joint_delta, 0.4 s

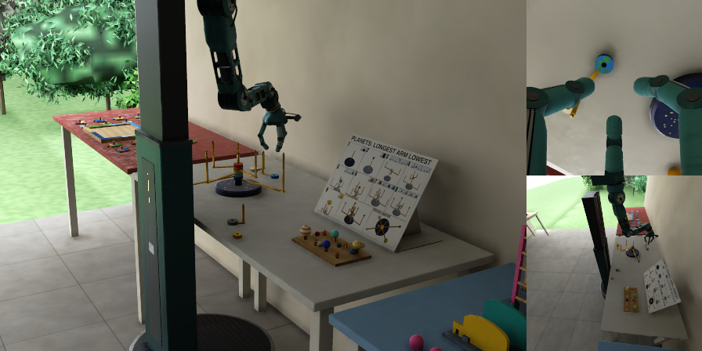R joints -36 13 81 -12 -56 -161, 445 245 135, -1 -1 -100, -93 -36 1, 47, tips 0 -32 152, 28 16 152, -28 16 152. Torso joints 834. Base. Camera -878 -1993 769, 47 84 -28, 87 -49 0

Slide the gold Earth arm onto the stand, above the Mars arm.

R497518431504558497499t500500500i499499499m501500499 B500500500
